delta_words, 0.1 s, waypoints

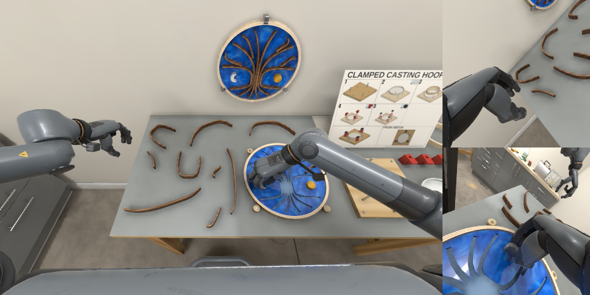R 145 574 270, -3 100 -2, -99 -4 -12, 21, tips 17 28 123, 25 66 125, 6 66 124, -13 40 67. L -334 475 353, 0 100 0, -24 0 -97, 38, tips 17 -20 124, 26 -74 125, 6 -74 125, -13 -40 67. Base. Camera 611, 0 81 59, 100 0 0

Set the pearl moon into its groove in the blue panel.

R up 5 near 1 open 1t500500500i500500500m500501500r500500500 L right 0 close 1t500500500i500500500m500500500r500500499 B500500500
